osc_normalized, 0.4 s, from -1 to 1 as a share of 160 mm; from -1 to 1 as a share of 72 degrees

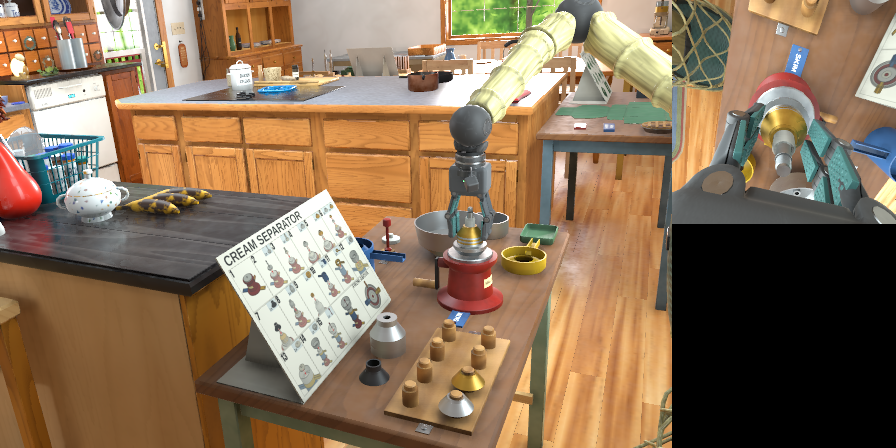R 589 -52 175, 0 0 -100, 100 4 0, 59. Base. Camera 206 1205 668, 47 -82 -34, -88 -48 -7

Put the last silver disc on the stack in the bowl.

[0.001, 0.005, 0.011, 0.000, 0.000, 0.000, -0.19, 0.000, 0.000, 0.000]
